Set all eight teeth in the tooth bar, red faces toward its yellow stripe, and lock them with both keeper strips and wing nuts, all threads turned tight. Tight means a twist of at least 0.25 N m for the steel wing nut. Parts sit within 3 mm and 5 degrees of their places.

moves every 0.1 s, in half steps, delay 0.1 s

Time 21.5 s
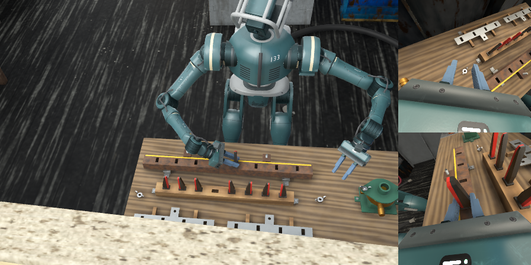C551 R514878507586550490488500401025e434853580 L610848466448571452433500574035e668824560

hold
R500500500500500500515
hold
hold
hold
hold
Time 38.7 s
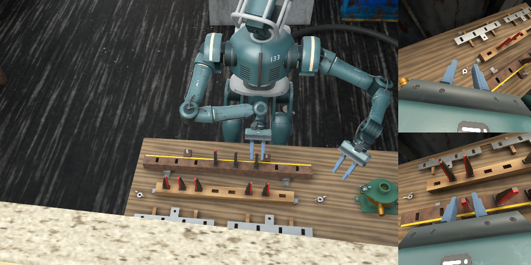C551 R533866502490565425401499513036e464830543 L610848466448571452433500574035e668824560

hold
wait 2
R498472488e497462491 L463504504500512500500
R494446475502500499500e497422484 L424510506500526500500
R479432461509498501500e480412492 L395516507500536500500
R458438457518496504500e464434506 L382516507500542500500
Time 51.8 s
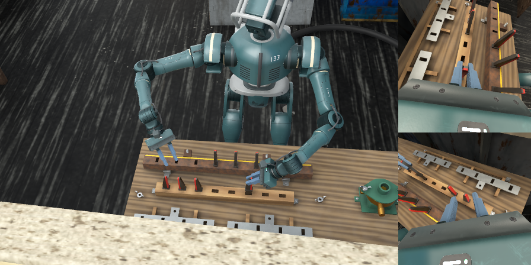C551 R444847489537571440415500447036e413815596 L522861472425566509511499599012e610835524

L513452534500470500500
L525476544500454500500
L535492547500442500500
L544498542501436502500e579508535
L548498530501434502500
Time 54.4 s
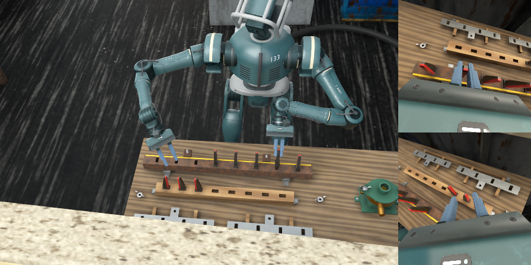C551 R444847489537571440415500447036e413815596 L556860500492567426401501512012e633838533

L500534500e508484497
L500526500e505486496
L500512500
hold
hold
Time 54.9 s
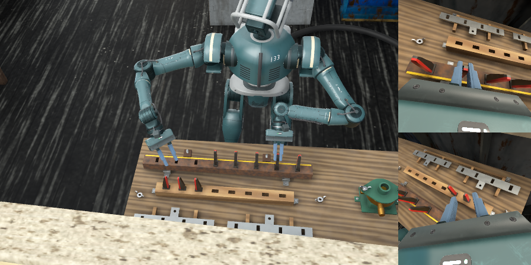C551 R444847489537571440415500447036e413815596 L556867499492567426401501512012e635835532

L501502502500500500524
hold
hold
hold
hold
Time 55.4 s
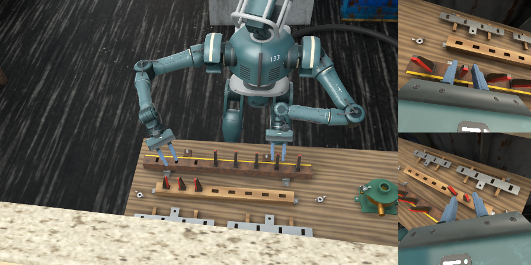C551 R444847489537571440415500447036e413815596 L556867500492567426401501512034e635835532

hold
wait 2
L497476486
L492452471500502500500
L473440458500516500500
L449444456500532500500
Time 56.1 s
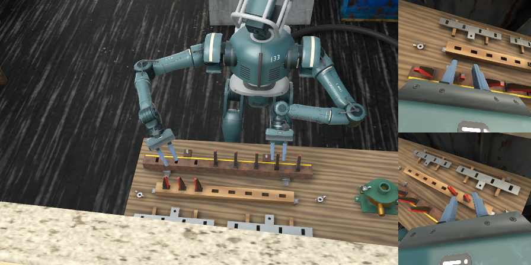C551 R444847489537571440415500447036e413815596 L555860495490567426401501514036e634832531

L427462459500548500500
L409486467500562500500
L403498473500568500500e486482490
L403500475500568500500
L404502477500570500500
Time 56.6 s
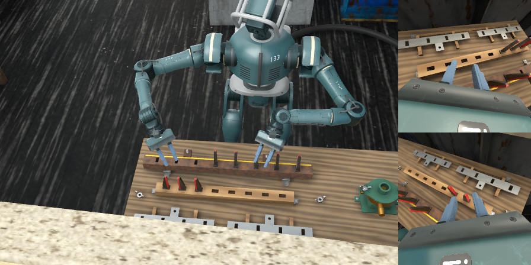C551 R444847489537571440415500447036e413815596 L533854485456567441420501561036e632825528

L406502478500570500500
L411502481501566502500
L414502482501564502500e432484478
L418504481498562501500
L420504480498562501500
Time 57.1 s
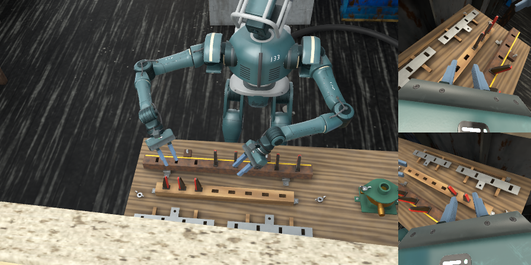C551 R444847489537571440415500447036e413815596 L509854479429567478470500595036e618821522

L428510486501558502500
L439512487499550503500
L456512489499536503500
L477508495498518501500
hold
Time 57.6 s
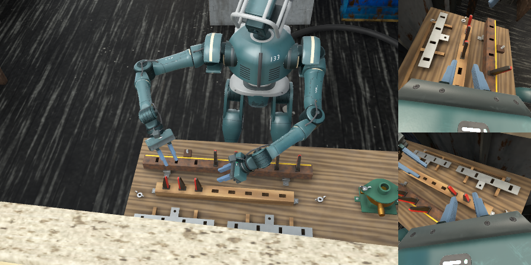C551 R444847489537571440415500447036e413815596 L492856476425565510513500599036e589823522

hold
L504500499500500500500
hold
hold
B500499500
B500496500
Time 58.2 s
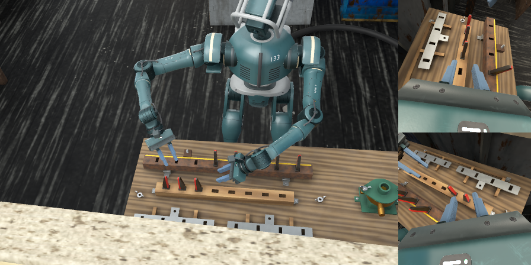C551 R444847489537571440415500447036e413815596 L492857476425566510514500599036e587823522

B500492500
B500487500
B500482500
B499477500
B499474500
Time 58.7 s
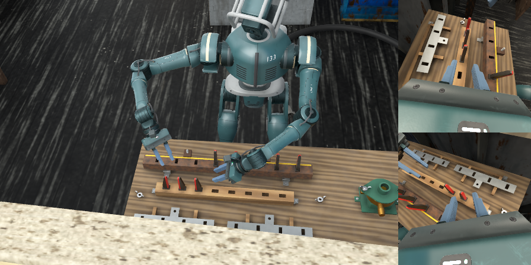C551 R440847490537571440415500447036e407815597 L489857476425566510514500599036e582823523

B499471501
B500468501
B500465501
B499464500
B499463500
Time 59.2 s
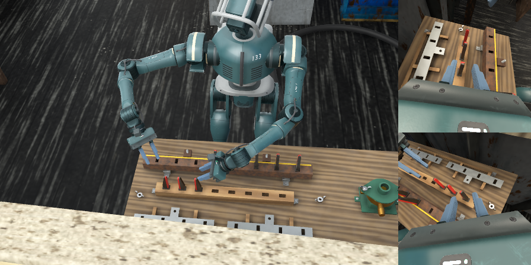C551 R423847492537571440415500447036e391815599 L471857479425566510514500599036e566823525

B499463500
B499463501
B499464501
B500466500
B500469500
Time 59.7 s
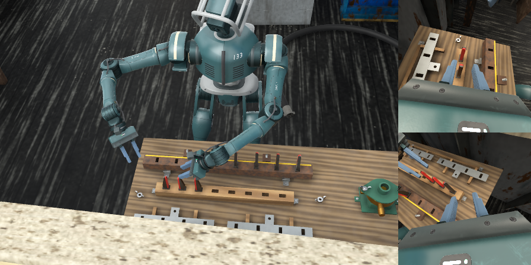C551 R403847495537571440415500447036e371815602 L452857482425566510513500599036e547823529

B499471500
L500500500 B499475500
B500478500
B500483501
B500487501
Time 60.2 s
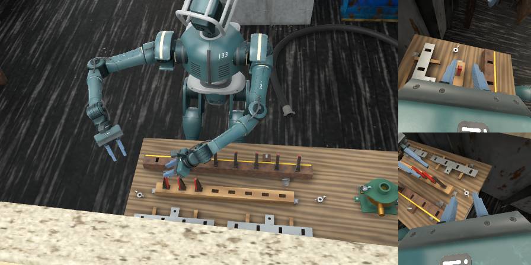C551 R389847498537571440415500447036e357815605 L438856484425566510513500599036e532823531

B500492500
hold
hold
hold
hold
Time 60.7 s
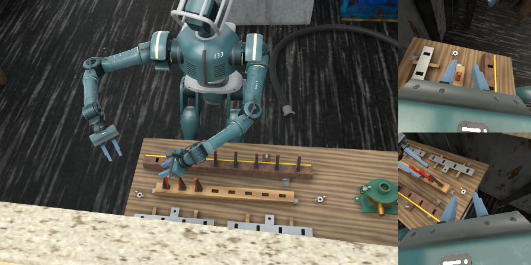C551 R384847498537571440415500447036e353815605 L433857485425566510513500599036e528823532

hold
L499518496
L498538494500498500500
L496552493502496499500
L495554491
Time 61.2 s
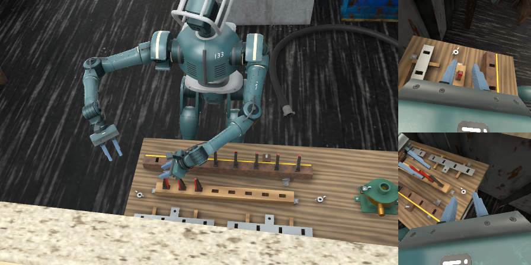C551 R384847498537571440415500447036e353815605 L433859484425566510513500599036e527824532

L496550495500498500500
L499538498
L500520500
hold
hold
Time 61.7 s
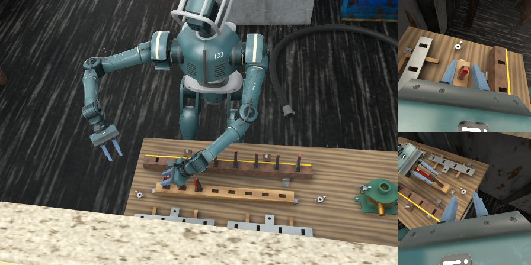C551 R384847498537571440415500447036e353815605 L433872483425566509511500599036e523829534

L500500500500500500464
hold
hold
hold
hold
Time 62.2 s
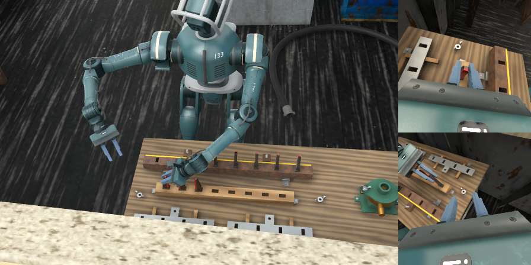C551 R384847498537571440415500447036e353815605 L433872483425566509511500599017e523829534

hold
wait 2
L502474499
L502448499
L500428500
L499428504500498500500
